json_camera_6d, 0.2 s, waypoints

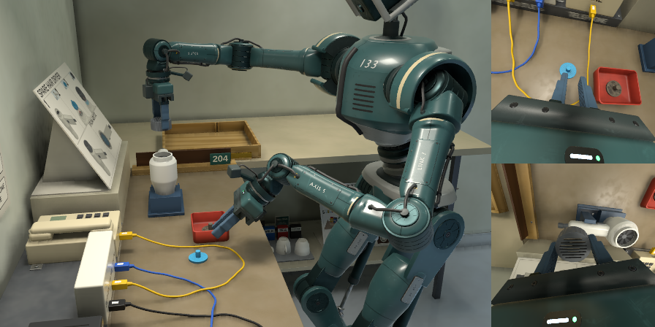R -248 -121 1502, 0 94 35, 47 31 -83, 57. L -63 152 1186, -71 67 22, -3 -34 94, 22. Base. Camera 623, 0 -94 -34
{"right": {"position": [-0.248, -0.121, 1.502], "rotation": [0.880, -0.161, 0.447, 0.475, 0.305, -0.825], "gripper": 0.057}, "left": {"position": [-0.063, 0.152, 1.186], "rotation": [-0.700, -0.662, -0.266, -0.032, -0.343, 0.939], "gripper": 0.022}, "base": [0.000, 0.000, 0.000]}

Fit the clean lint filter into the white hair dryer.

{"right": {"position": [-0.248, -0.121, 1.502], "rotation": [0.880, -0.164, 0.447, 0.476, 0.307, -0.824], "gripper": 0.048}, "left": {"position": [-0.060, 0.159, 1.171], "rotation": [-0.699, -0.654, -0.289, -0.067, -0.342, 0.937], "gripper": 0.022}, "base": [0.000, 0.000, 0.000]}
